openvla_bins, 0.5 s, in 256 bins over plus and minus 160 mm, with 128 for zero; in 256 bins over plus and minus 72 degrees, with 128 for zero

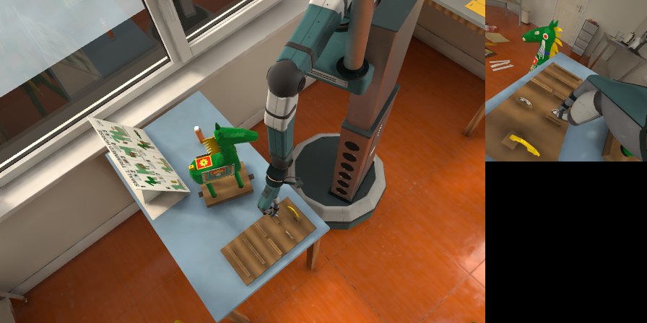R 116 194 1379, 31 62 72, -79 59 -18, 0, tips 15 39 124, 19 50 125, 7 44 67. Base. Camera 2108, -14 -46 -88

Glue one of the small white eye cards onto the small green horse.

125 115 132 131 122 125 1 128 128 128 128 128 128 128 128 126 128 128 128
